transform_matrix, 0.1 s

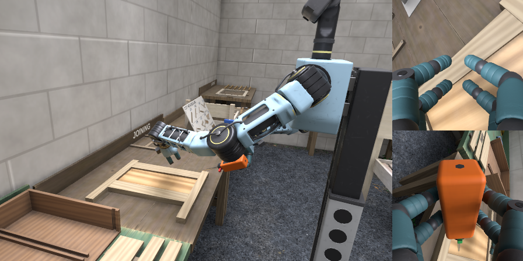R 299 80 934, 17 87 -47, 48 34 80, 34, tips 18 -23 129, 19 27 131, -19 27 131, -19 -23 129. L 587 95 909, 16 -68 -71, -77 36 -52, 14, tips 19 16 130, 19 -15 129, -19 -15 129, -19 15 129. Base. Camera 52 1021 1376, 39 -87 -31, -90 -43 4
right matrix: -0.859 0.485 0.167 0.299 0.362 0.343 0.867 0.080 0.363 0.805 -0.470 0.934; gripper: 0.034; thumb: 0.018 -0.023 0.129; index: 0.019 0.027 0.131; middle: -0.019 0.027 0.131; ring: -0.019 -0.023 0.129
left matrix: -0.613 -0.775 0.156 0.587 -0.634 0.364 -0.682 0.095 0.472 -0.517 -0.714 0.909; gripper: 0.014; thumb: 0.019 0.016 0.130; index: 0.019 -0.015 0.129; middle: -0.019 -0.015 0.129; ring: -0.019 0.015 0.129
base: 0.000 0.000 0.000

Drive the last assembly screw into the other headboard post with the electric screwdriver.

right matrix: -0.719 0.663 0.208 0.346 0.425 0.182 0.887 0.037 0.550 0.726 -0.412 0.971; gripper: 0.019; thumb: 0.018 0.015 0.106; index: 0.019 -0.029 0.086; middle: -0.019 -0.029 0.087; ring: -0.019 0.028 0.088
left matrix: -0.487 -0.836 0.252 0.596 -0.642 0.147 -0.753 0.066 0.592 -0.528 -0.608 0.921; gripper: 0.000; thumb: 0.019 0.010 0.128; index: 0.019 -0.005 0.126; middle: -0.019 -0.005 0.126; ring: -0.019 0.005 0.126
